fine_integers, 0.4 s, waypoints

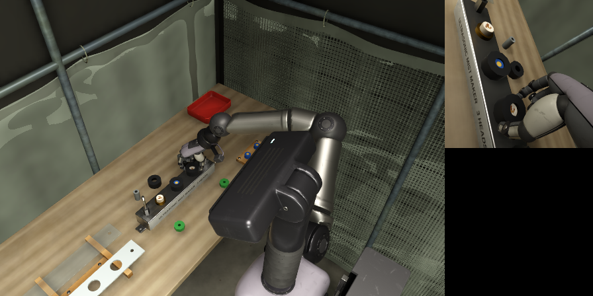R 495 -232 64, -1 -1 -100, 83 56 -2, 23, tips 11 14 105, 13 64 105, 6 37 54, -8 34 49. Base. Camera -95 355 977, 44 -55 -71, -79 -62 -1
49501,-23157,6412,-14748,-27682,246,2337,1104,1444,10450,1309,6370,10534,562,3712,5399,-817,3384,4866,0,0,0

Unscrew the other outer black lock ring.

49441,-23308,6340,717,-31381,102,919,1404,3439,9950,1494,4308,10020,561,3761,5294,-817,3485,4783,-19,0,0
